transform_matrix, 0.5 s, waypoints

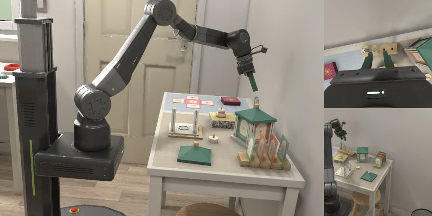R 719 242 170, 42 -6 -91, -12 -99 1, 31. Base. Camera 377 -1236 517, -4 95 -30, 100 6 6
matrix: 0.900 -0.120 0.420 0.719 -0.105 -0.993 -0.060 0.242 0.424 0.010 -0.906 0.170; gripper: 0.031
base: 0.000 0.000 0.000

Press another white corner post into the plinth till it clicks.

matrix: 0.894 -0.120 0.432 0.738 -0.108 -0.993 -0.052 0.254 0.435 0.000 -0.901 0.145
